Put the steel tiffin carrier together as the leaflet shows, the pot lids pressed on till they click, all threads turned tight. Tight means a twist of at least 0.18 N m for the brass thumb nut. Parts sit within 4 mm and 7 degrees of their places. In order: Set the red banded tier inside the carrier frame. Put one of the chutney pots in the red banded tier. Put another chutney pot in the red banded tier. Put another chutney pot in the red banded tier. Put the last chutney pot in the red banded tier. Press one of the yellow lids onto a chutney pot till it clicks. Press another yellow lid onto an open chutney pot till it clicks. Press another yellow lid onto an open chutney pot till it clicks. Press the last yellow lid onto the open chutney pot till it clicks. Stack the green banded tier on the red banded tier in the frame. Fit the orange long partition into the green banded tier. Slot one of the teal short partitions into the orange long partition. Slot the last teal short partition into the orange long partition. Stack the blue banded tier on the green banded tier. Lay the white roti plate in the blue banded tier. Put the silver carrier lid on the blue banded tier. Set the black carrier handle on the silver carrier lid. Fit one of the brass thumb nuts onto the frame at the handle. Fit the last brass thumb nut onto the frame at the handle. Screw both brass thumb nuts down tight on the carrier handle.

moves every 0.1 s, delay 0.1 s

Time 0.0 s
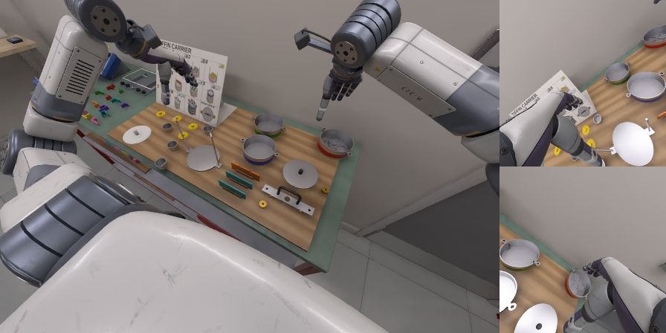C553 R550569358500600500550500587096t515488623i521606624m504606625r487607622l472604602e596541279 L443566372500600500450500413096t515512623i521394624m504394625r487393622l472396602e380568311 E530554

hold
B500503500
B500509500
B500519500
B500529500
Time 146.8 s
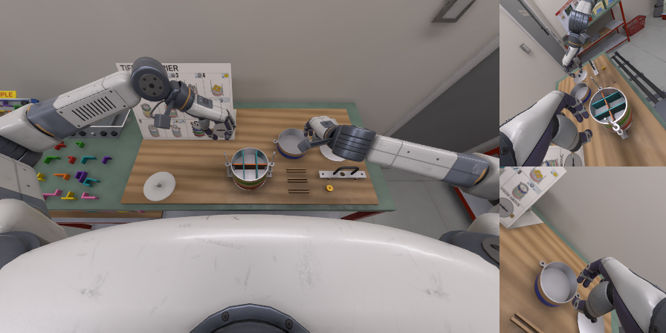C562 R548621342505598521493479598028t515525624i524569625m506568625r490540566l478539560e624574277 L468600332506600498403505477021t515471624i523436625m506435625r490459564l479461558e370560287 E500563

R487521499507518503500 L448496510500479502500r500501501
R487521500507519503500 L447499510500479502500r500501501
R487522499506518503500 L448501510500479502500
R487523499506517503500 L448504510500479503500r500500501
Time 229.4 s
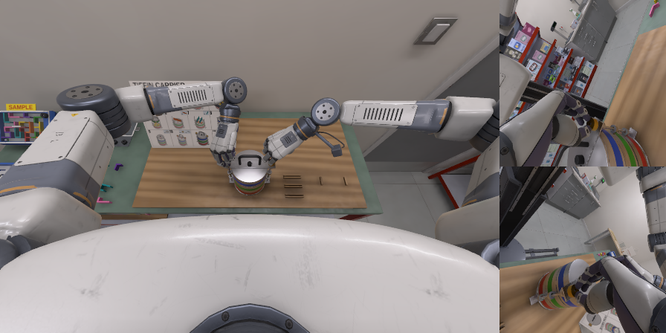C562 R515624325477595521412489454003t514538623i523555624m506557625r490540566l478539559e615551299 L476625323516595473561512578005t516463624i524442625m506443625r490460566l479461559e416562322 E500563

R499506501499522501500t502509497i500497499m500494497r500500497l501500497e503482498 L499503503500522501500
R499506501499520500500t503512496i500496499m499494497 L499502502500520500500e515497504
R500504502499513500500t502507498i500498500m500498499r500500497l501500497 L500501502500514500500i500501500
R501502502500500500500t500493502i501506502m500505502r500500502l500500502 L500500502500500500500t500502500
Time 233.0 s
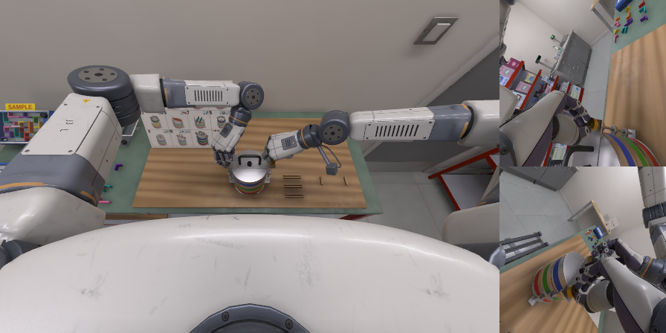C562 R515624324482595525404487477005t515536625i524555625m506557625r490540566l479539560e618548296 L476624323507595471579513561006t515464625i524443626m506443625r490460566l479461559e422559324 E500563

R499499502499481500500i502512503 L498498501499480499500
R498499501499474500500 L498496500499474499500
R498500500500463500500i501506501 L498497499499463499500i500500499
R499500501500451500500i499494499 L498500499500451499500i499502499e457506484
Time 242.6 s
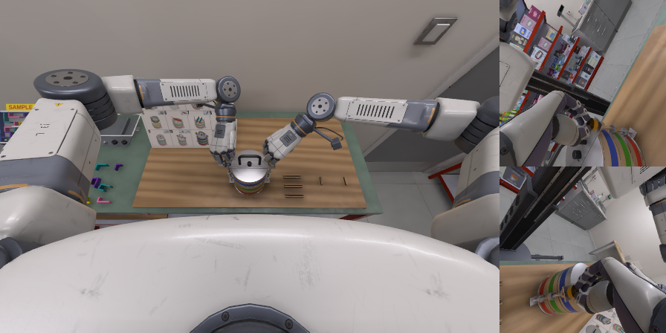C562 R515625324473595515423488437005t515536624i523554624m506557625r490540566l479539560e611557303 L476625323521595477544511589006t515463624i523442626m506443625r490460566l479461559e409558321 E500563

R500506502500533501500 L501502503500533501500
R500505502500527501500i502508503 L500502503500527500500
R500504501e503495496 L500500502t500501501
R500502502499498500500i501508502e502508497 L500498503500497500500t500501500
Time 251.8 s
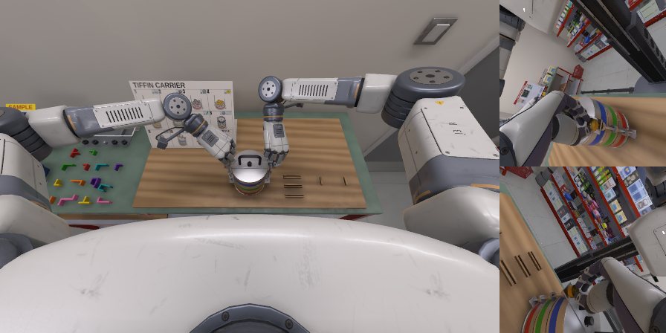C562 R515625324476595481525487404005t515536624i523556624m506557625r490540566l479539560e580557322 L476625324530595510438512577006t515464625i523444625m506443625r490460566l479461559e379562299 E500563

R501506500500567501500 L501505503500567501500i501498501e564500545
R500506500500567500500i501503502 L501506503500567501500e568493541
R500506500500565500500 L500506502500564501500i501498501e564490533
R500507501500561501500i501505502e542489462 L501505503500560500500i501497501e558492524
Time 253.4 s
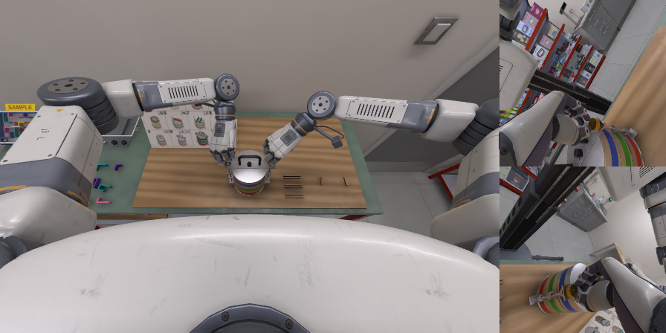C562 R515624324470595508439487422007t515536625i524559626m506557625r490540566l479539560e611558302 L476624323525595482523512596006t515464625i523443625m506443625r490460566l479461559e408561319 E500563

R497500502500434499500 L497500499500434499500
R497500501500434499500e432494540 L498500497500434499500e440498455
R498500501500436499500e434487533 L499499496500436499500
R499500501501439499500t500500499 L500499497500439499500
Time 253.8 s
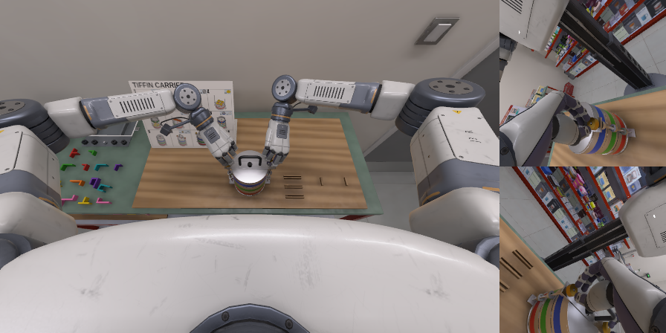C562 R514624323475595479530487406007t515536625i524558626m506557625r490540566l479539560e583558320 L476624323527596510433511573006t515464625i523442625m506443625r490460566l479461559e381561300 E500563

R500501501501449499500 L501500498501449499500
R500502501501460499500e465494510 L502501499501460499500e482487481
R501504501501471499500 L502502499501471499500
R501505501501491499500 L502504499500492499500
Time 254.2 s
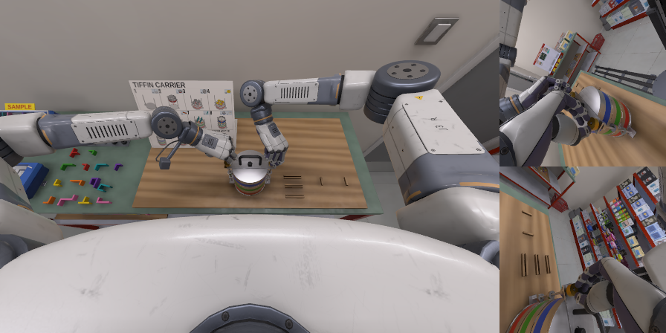C562 R514624323491595470577487437007t515536624i524558626m506557625r490540566l479539560e568556325 L475624324518595525404511525006t515464625i523442625m506443625r490460566l479461559e372557291 E500563

R501506501500513499500 L500505500500513499500e504510502
R501506501500529500500 L500506501500529500500e510516509
R501506501500542501500i499498499 L500504502500541500500i500501500e519518518
R501506500501553501500 L501504502499552500500t501500500e531515531
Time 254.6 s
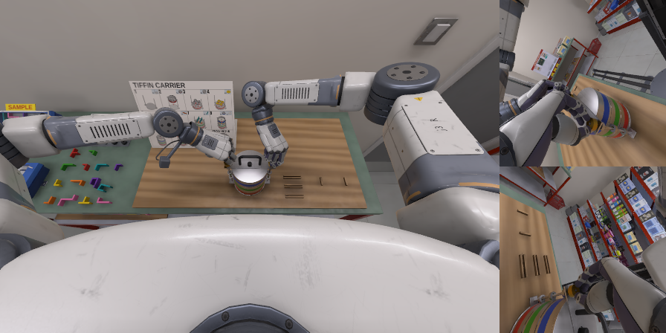C562 R515625323484595474556487418007t515536624i524559626m506557625r490540566l479539560e574558324 L476625324524595519415511552006t514463625i523442625m506443625r490460566l479461559e375561295 E500563

R502505500500561500500 L501504503499561500500e544512541
R501505500500565500500 L501503503499565500500e555507546
R501505500500568500500 L501503503500568501500t501500499i501501500
R501504500500568501500t501501501i500498500 L502503502500567501500e567494543
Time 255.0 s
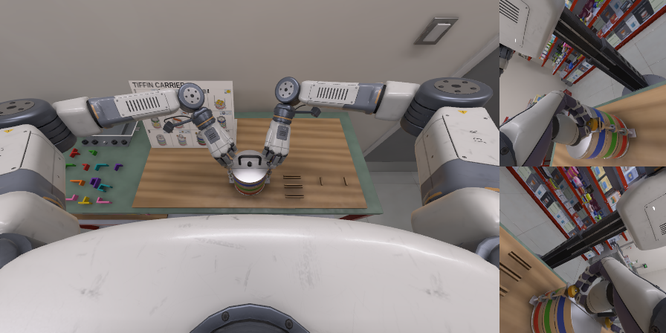C562 R514625323470595495478488403007t514536624i523558625m506557625r490540566l479539560e597559313 L476625323531595495481512597006t515463624i524442625m506443625r490460566l479461559e393564310 E500563

R501505500500565501500 L502503502500564501500
R500505500500562501500i500498500 L501503502500561501500i500501500e560491527
R500505500500554500500 L500503502500554501500t500500501
R500504501500542501500t502501500 L500502503500541501500
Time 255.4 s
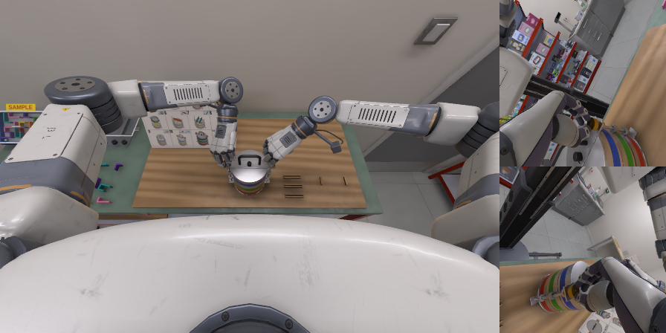C562 R515625324474595517420488442007t514536625i524557625m506557625r490540566l479539560e612559301 L476625323520595476550512586006t515464624i524442626m506443625r490460566l479461559e411562320 E500563

R500503502500533501500 L500501503500532501500
R499502501499524501500t503501499e506487495 L500500503500523501500
R500500502499506501500i500498499 L499498503501505501500
R500497502499488501500e498507501 L499496503501487501500
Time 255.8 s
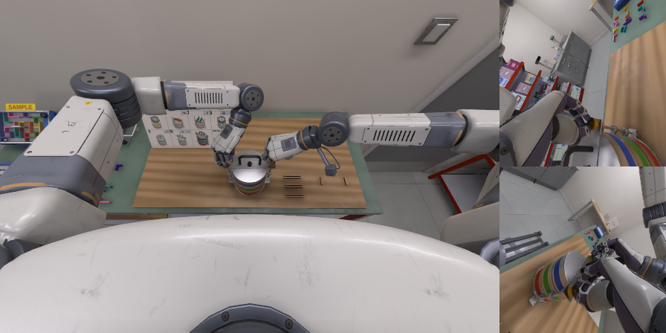C562 R515625324482595525404488476006t515537624i524557626m506557625r490540566l479539560e618553295 L476625322508595470578512561006t515463625i524442626m506443625r490460566l479461559e422560323 E500563

R500495502500477500500 L499494502500476500500i499503499
R500496501500466500500t500499500 L498496500500466500500i499501500
R500499501500454500500t499499500i500500501 L498499499500454500500i500499500e460506486
R499500502500444501500i500501500 L497502499500445500500
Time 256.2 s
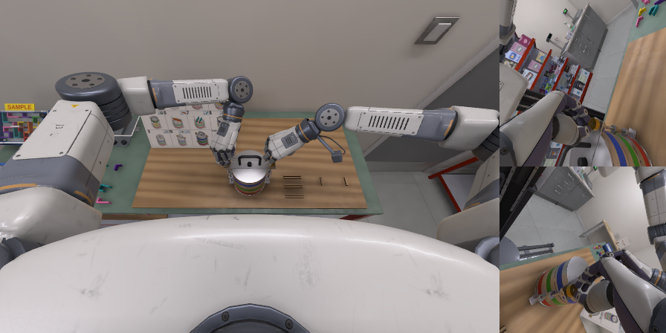C562 R515624324475595517417488446005t516537624i524556625m506557625r490540566l479539560e616556296 L476623323518595475552512584005t515464625i523444625m506443625r490460566l479461559e416561321 E500563

R497500503500437501500t499500500i500501500e450508543 L497501500500438499500e440506471
R497501503500435500500 L497501500500435499500e437504464
R497500502500433499500 L498500498500433499500
R498501500501434499500e432492538 L499500497500435499500e442496455
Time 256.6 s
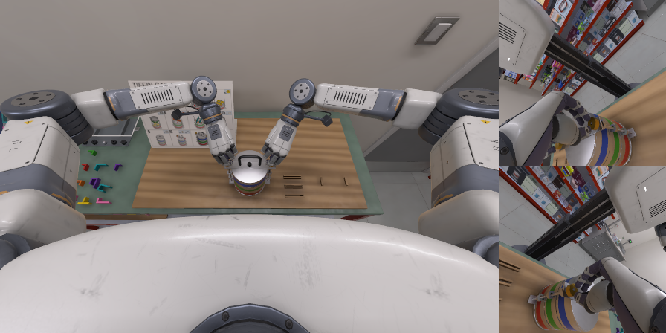C562 R514624323470595489495487401006t515536624i524557625m506557625r490540566l479539560e594560314 L476624323530595500463512592006t515464625i524443625m506443625r490460566l479461559e389563307 E500563

R499500500501437499500 L499499497500437499500
R500500501501442499500e443486523 L500500497501442499500
R500502501501452498500 L501501498501452499500
R500503502501461498500 L501501498501462499500
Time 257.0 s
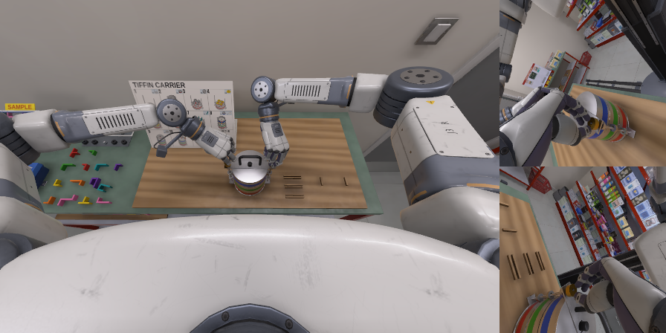C562 R514624323485595471565487425006t515536624i524557625m506557625r490540566l479539560e573557324 L475624324521595521410511541006t515464625i524443625m506443625r490460566l479461559e374559293 E500563

R500504501501472499500 L502501499500472499500
R500502501501484500500 L502500499500484499500e496494496
hold
hold
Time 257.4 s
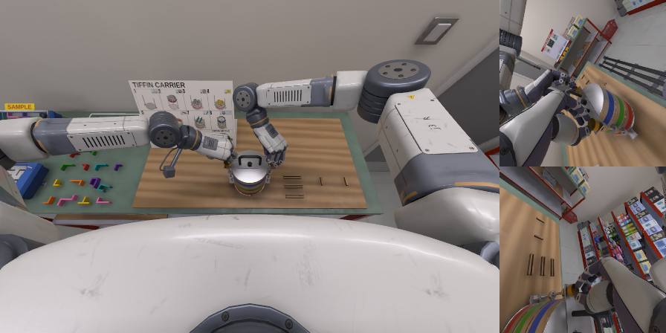C562 R514624323493595469582488444006t515536624i524557625m506557625r490540566l479539560e567556325 L475624324516595526402512517006t515464625i524443625m506443625r490460566l479461559e371557290 E500563

R501501500500500499500 L500501499
hold
R500500500500501500500 L500501500500501500500
R500502500500510500500 L499503501500509500500
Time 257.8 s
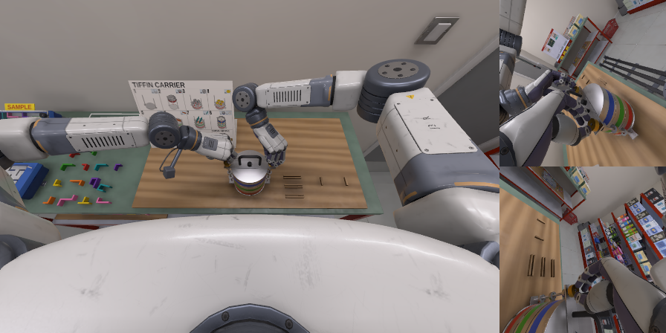C562 R515624323494595469582487444006t515536624i524557625m506557625r490540566l479539560e566556325 L475624323516595526402512517006t515464625i524443625m506443625r490460566l479461559e371557290 E500563

R501505500500521500500e514503497 L499505501500520500500e506512504
R502507501500530500500e521505495 L500506501500530500500e510517508
R501506500500540501500e534506490 L500506501499541501500
R501506500500551501500i500503501e546511484 L500504502500552501500i500501500
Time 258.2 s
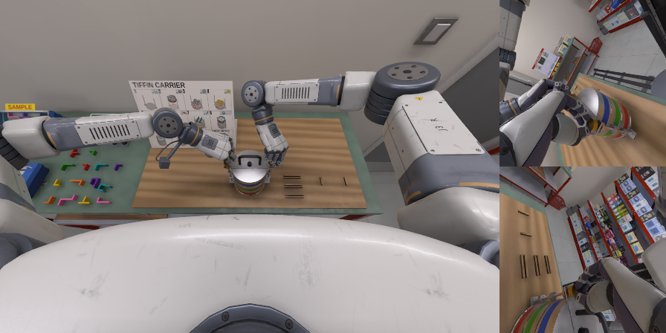C562 R515625324484595474557487419005t515536624i523555624m506557625r490540566l479539560e574558324 L475625324524595519414512550006t515463625i524442626m506443625r490460566l479461559e375561294 E500563

R501506500500560501500i500503502e559509476 L500504503499561500500
R501506500500564501500i500503502e564507469 L501503503499564500500i500502500
R500506499500566501500i501504502e566505462 L501503503499566500500
R500506499500568501500e564502456 L502503502500567501500e566497543
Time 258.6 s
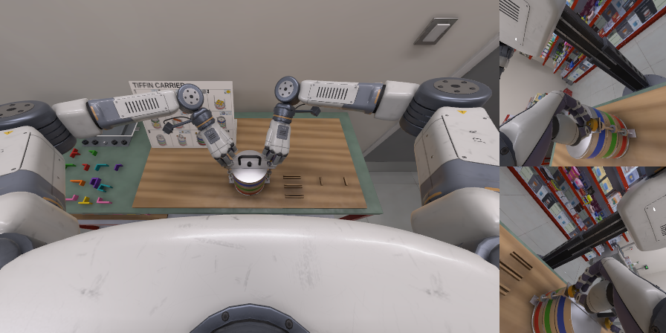C562 R515625324470595494480488403005t515536624i523555625m506557625r490540566l479539560e597559313 L476625323531595495478512597006t515464625i524443626m506443625r490460566l479461559e392564310 E500563

R500506500500565501500i501505502e556498455 L501503503500565501500t500500499e564492536
R500507500500561501500e546493459 L501503503500561501500
R499506500500554501500i501506502e533489468 L501503503500554501500i500501499
R499505500500542501500e521487479 L500502503501542501500
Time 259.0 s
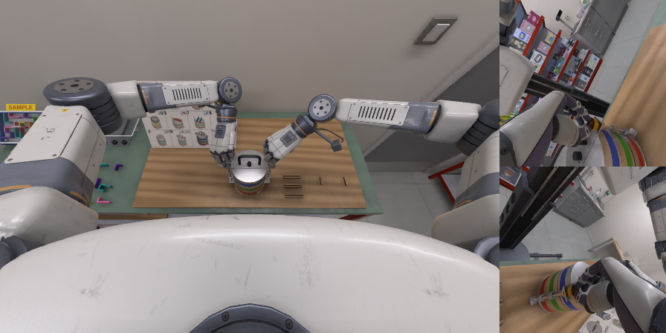C562 R515625324475595518416488448005t515536624i523555625m506557625r490540566l479539560e615556299 L476625323518595474555512583006t515464624i524443625m506443625r490460566l479461559e414561322 E500563

R499505501500530501500i502507502e509481492 L499501504501530501500t500500501e523501506
R498504501500525500500e504483497 L499500503501525501500t500501501e518502504
R499502502500512500500i502508502e502494498 L499499503500512501500t500496499i499503499m500503499r500500499
R499500501500494500500e502511497 L500497502500494500500t501492497i499505499m500505498r500500497l501499498
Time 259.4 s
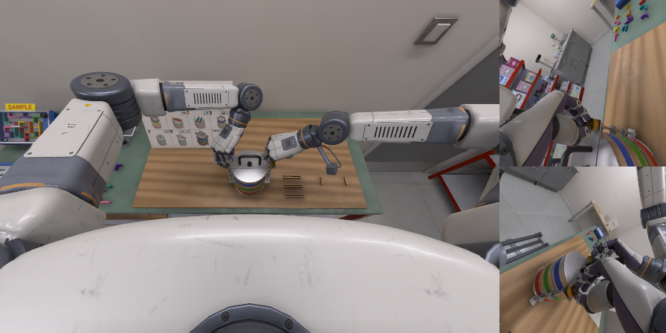C562 R515625324482595525403488478005t515536624i524555625m506557625r490540566l479539560e618550295 L476625322508595470579512560006t515463624i524442625m506443625r490460566l479461559e422561323 E500563

R500498502500480500500i502508502 L499495502500480500500t500501500i500501500m500499500r500500499l501500499
R499496501500472500500i501506502 L499494501500472500500r500500501l500500501
R499497501501460500500i499497499 L498497499500461500500e468502490
R499500501500448501500i499495498 L498500499500449500500
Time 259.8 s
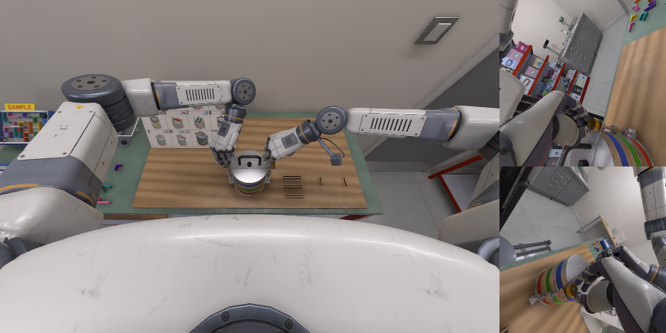C562 R515624324475595518416488446009t515536624i525562627m506557625r490540566l479539560e615556297 L476623323518595475554512583006t515464624i524443625m506443625r491460565l479461559e414562320 E500563

R498501502500439501500i499495498 L497502499500439500500e443505475
R497501502499436500500 L497502500500435499500
R497500502500434499500 L497500499500434499500e436502460
R497500501500433499500e432496541 L497499498500434499500
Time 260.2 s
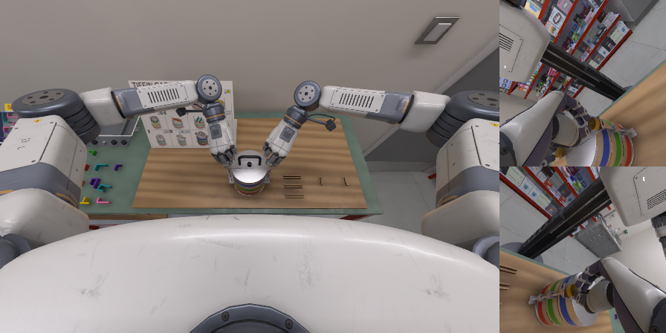C562 R515624323468595496473487405006t515536624i524558625m506557625r490540566l479539560e603560308 L476624323529595493485512598006t515464624i524443625m506443625r491460566l479461560e398564313 E500563

R498500501501436499500e434491534 L498499497500436499500
R499500501501438499500e439489526 L499500497500438499500
R500501501501447499500 L501501497500447499500
R500502501501457499500 L502501498501457499500
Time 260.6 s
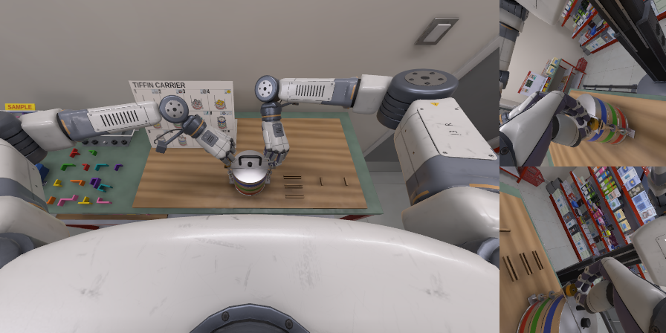C562 R514624323481595474553488416006t515536624i524557625m506557625r490540566l479539560e579559321 L475624324524596517417511554006t515464624i524443625m506443625r491460566l479461560e377562296 E500563

R500504501501468499500 L502502499501467499500
R501505501500489499500 L502503499500489499500
R501506501500512499500 L501505500500512500500
R502506501501530499500 L500506501500530500500
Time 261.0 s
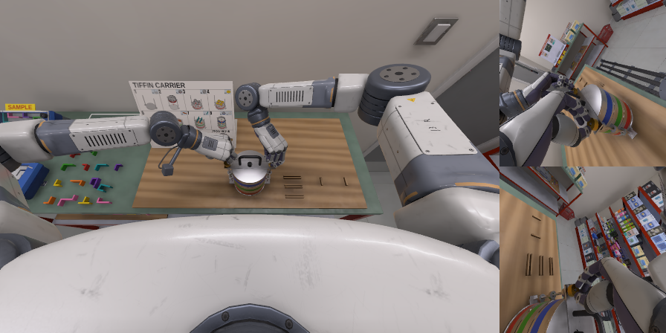C562 R515625323491595470577487437006t515536624i524557625m506557625r490540566l479539560e568558325 L475625324518595524404512526006t515464624i524443625m506443625r491460566l479461560e372559290 E500563

R502506500501545500500i500500501 L500506502500545500500e522519521
R501506499500556500500i500501501 L500505502499556500500e534520532
R501506500500564501500 L500505502499564500500e548515543
R500506500500567501500i500504502 L500505503500567500500e557507547
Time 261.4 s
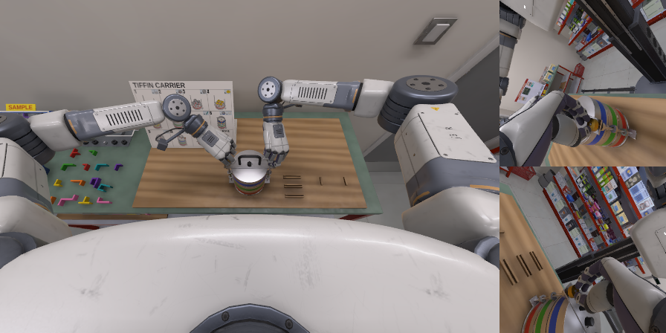C562 R515625323475595483517487402005t515536624i523555624m506557625r490540566l479539560e586562318 L476625324530595506444512582006t515464624i524443625m506443625r491460566l479461560e383565302 E500563

R501506500500567501500 L501503503500567500500e563499546
R500506499500567501500 L502503502500567501500e566493542
R500506500500565501500i501504501 L502503502500565501500
R500507501500561501500i501505501e543491460 L501503503500561501500e559491526
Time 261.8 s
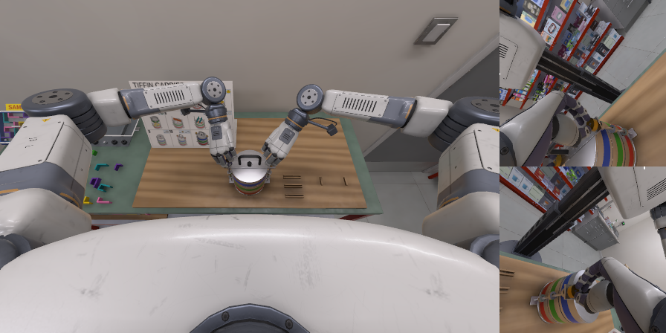C562 R515625324470595506445488417005t515536624i523555625m506557625r490540566l479539560e605562307 L476625323527595484517512598006t515464624i524442625m506443625r491460566l479461560e400564315 E500563

R500506501500552501500i502506502 L500502503500552501500
R499504501500541501500 L500501503500541501500e537482514
R499504501500533501500 L500501502499532501500
R499502502500519501500i501506502 L500499503
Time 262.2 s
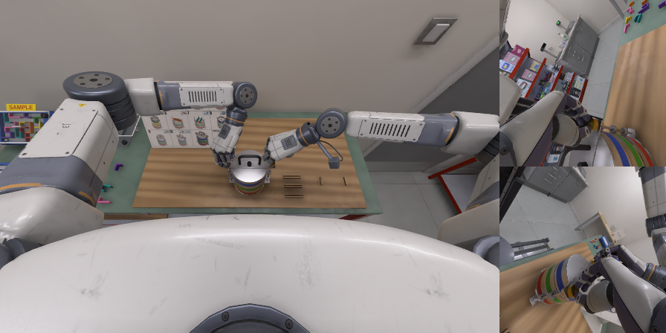C562 R515625324481595524405488471005t515536624i524555625m506557625r490540566l479539560e618556294 L476625323510595471575512565007t515464624i524442626m506443625r491460566l479461560e421559324 E500563

R499500502500498500500 L500496502499497500500t500500501
R499497502500481500500i501507502e495510504 L499494502500480500500
R498497502499469500500 L498495501500468500500i500502500
R499498502499455500500i500499499 L497498500500455500500t500500499
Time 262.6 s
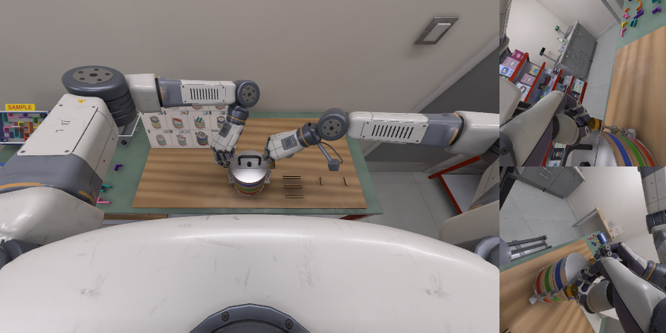C562 R515624324477595520411488457009t515536624i524562627m506557625r490540566l479539560e617558295 L476623323514595473563512577006t515464625i524443626m506443625r491460566l479461560e417559322 E500563

R499499502500443501500i499496499 L498500499500444500500t500500499e448506480
R498500502500436501500i499496499 L497501499500437499500
R497500502500434500500 L497501499500434499500e435502465
R497500502500433499500 L497501499500433499500
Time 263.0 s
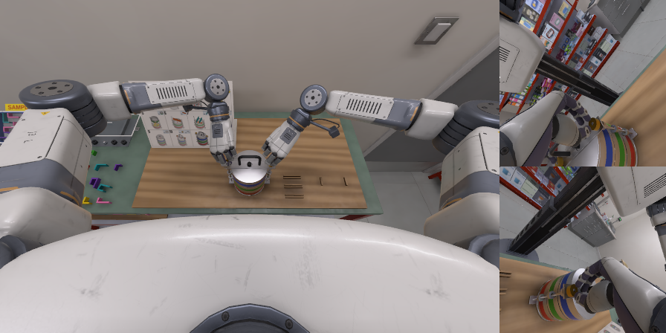C562 R514624323468595498469487406006t515536624i524558626m506557625r490540566l479539560e601563309 L476624323529595492489512599006t515464624i524443626m506443625r491460566l479461560e396561312 E500563

R498500501500434499500e434497538 L498499498500435499500e441497456
R499500500500436499500 L499499497500437499500
R499500501501440499500e442489525 L500499497501440499500e458486460
R499501501501451499500e453486518 L501501497501451499500
